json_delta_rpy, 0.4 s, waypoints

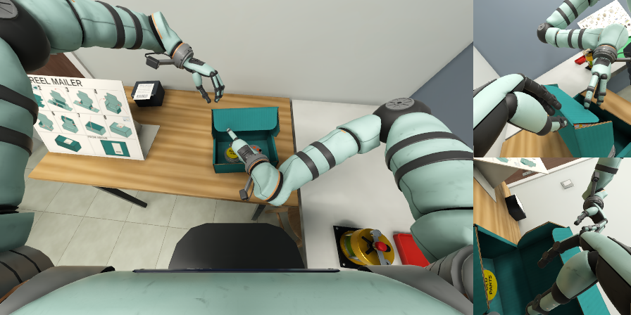R 415 -7 150, 65 4 -75, 59 60 54, 66, tips 8 -7 103, 24 44 104, 7 100 103. L 517 73 257, -37 -20 -91, 11 96 -26, 12, tips 13 -27 105, 18 -52 106, 3 -52 105. Base. Head 0 53. Camera 125 0 582, 50 0 -87, 0 -100 0

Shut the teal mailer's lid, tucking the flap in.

{"right": {"position": {"x": 0.6, "y": -0.8, "z": -1.3}, "rotation": {"roll": -0.1, "pitch": 0.3, "yaw": 0.0}, "grip": 0.81, "thumb": {"thumb_x": 0.1, "thumb_y": -0.1, "thumb_z": 0.0}, "index": {"index_x": -0.3, "index_y": -0.6, "index_z": 0.2}, "middle": {"middle_x": 0.4, "middle_y": -2.0, "middle_z": 0.8}}, "left": {"position": {"x": 14.6, "y": -36.2, "z": -56.1}, "rotation": {"roll": 5.5, "pitch": 2.8, "yaw": -3.4}, "grip": 0.17, "thumb": {"thumb_x": 0.1, "thumb_y": 0.7, "thumb_z": 0.2}, "index": {"index_x": 0.0, "index_y": -0.3, "index_z": 0.1}, "middle": {"middle_x": 0.0, "middle_y": -0.2, "middle_z": 0.7}}, "base": {"forward": 0.0, "left": 0.1, "turn_left": 0.0}}
